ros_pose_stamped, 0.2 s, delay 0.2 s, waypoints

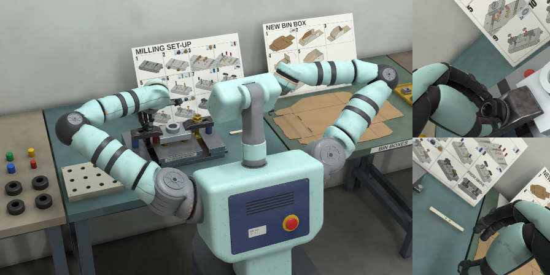R 420 -199 203, 1 0 -100, 98 -20 1, 38, tips 13 14 104, 21 64 105, 5 65 105. L 543 178 130, 0 0 -100, -98 -21 0, 22, tips 13 -20 104, 20 -54 105, 5 -56 106. Base. Camera -824 523 1135, 74 -30 -60, -35 -94 4
right_pose: {position: {x: 0.4195, y: -0.1994, z: 0.2028}, orientation: {x: 0.775, y: 0.632, z: 0.001, w: 0.003}}
right_gripper: {position: 0.0381}
right_thumb: {thumb_x: 0.0126, thumb_y: 0.0137, thumb_z: 0.1044}
right_index: {index_x: 0.0205, index_y: 0.0643, index_z: 0.1049}
right_middle: {middle_x: 0.0052, middle_y: 0.0646, middle_z: 0.1053}
left_pose: {position: {x: 0.5426, y: 0.1784, z: 0.1296}, orientation: {x: 0.779, y: -0.627, z: 0.000, w: 0.002}}
left_gripper: {position: 0.0222}
left_thumb: {thumb_x: 0.0129, thumb_y: -0.0204, thumb_z: 0.1045}
left_index: {index_x: 0.0200, index_y: -0.0543, index_z: 0.1053}
left_middle: {middle_x: 0.0054, middle_y: -0.0560, middle_z: 0.1057}
base: {forward: 0.0000, left: 0.0000, turn_left: 0.000}

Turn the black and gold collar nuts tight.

right_pose: {position: {x: 0.4206, y: -0.1986, z: 0.2027}, orientation: {x: 0.775, y: 0.632, z: 0.000, w: 0.003}}
right_gripper: {position: 0.0380}
right_thumb: {thumb_x: 0.0120, thumb_y: 0.0135, thumb_z: 0.1045}
right_index: {index_x: 0.0205, index_y: 0.0644, index_z: 0.1049}
right_middle: {middle_x: 0.0059, middle_y: 0.0651, middle_z: 0.1053}
left_pose: {position: {x: 0.5424, y: 0.1781, z: 0.1294}, orientation: {x: 0.763, y: -0.646, z: 0.000, w: 0.001}}
left_gripper: {position: 0.0072}
left_thumb: {thumb_x: 0.0158, thumb_y: -0.0479, thumb_z: 0.0947}
left_index: {index_x: 0.0180, index_y: -0.0414, index_z: 0.1014}
left_middle: {middle_x: 0.0044, middle_y: -0.0410, middle_z: 0.0996}
base: {forward: -0.0001, left: 0.0001, turn_left: 0.001}
